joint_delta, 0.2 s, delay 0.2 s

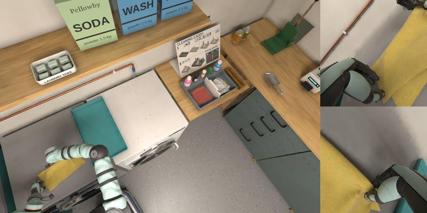R joints 97 40 -93 80 105 -83 90, 564 -104 27, -39 -8 -92, 92 -9 -38, 0, tips 13 32 105, 19 41 105, 3 41 105. L joints 100 50 -111 122 51 -83 144, 497 112 16, 19 0 -98, -98 -1 -19, 21, tips 13 -23 104, 18 -56 106, 3 -57 105. Torso joints 223. Base. Camera 116 -453 1234, 28 -27 -92, -60 -80 4

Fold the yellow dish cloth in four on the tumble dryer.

R500500500499501500500500t501513496i498491496m500497498 L496496500509502485513507t501507501i500500500m500500499 B500500500
